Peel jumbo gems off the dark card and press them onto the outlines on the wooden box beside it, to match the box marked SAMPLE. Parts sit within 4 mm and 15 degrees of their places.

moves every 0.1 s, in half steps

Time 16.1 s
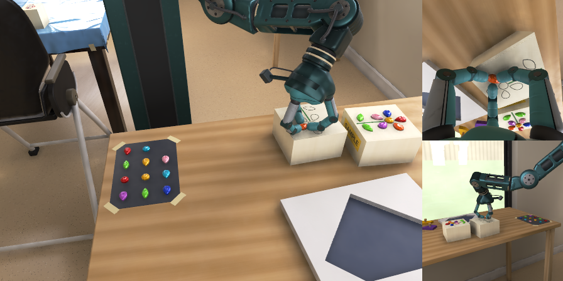C540 R547620395500600501577500564018t500482636i515509636m485508636e507562443

R500486500t500504501i497498501m503498501
R500488503
R503492503t500505500i496498500m504498500
R501500502t500505500i496497500m504497500
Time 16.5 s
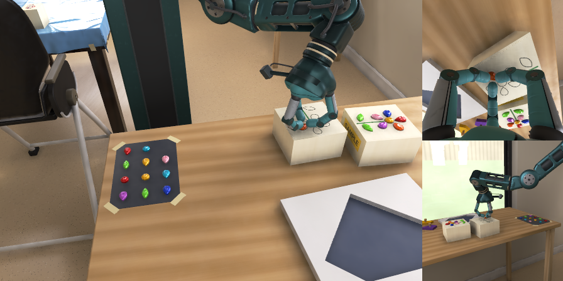C540 R548618395500600501577500564011t500486637i512507637m488507637e507562443

R500504500t500501499i498499499m502499499
R500508500t500503498i496498497m505497497
R500510500t500500499i499500500m501500500
R500514500t500502500i497499499m503498499
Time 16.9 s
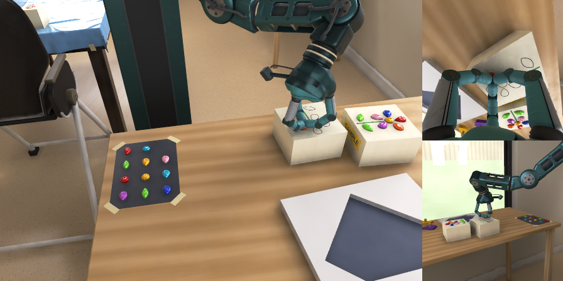C540 R548619395500600500577500564003t500489634i509505635m492505635e507562443

R498516501t500503500i496498498m504498498
Rt500503499i495497497m504498497
Ri496498498
hold
